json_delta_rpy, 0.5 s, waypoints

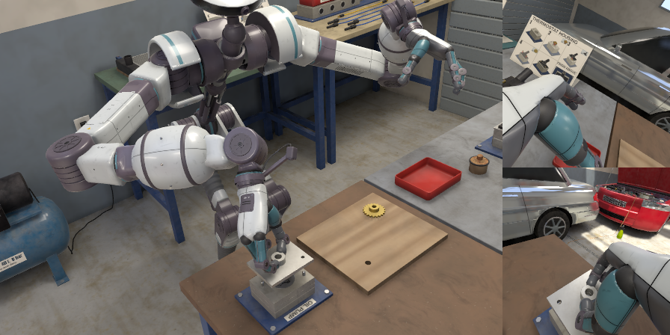R 857 -321 109, 32 20 -92, 58 -81 2, 12, tips 24 36 133, 26 80 135, 9 56 79. L 686 308 273, 46 -65 -61, -76 -64 12, 119, tips 21 13 152, 30 -130 154, 6 -130 154. Camera 1495 -694 810, -75 39 -53, 52 85 -11

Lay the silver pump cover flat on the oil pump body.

{"right": {"position": {"x": -0.2, "y": 0.6, "z": -12.5}, "rotation": {"roll": 0.0, "pitch": 0.0, "yaw": -0.1}, "grip": 0.00, "thumb": {"thumb_x": 1.0, "thumb_y": 12.4, "thumb_z": -5.5}, "index": {"index_x": 2.3, "index_y": -12.4, "index_z": -5.4}, "middle": {"middle_x": 0.0, "middle_y": 0.0, "middle_z": -0.1}}, "left": {"position": {"x": 0.1, "y": 0.4, "z": -0.1}}}
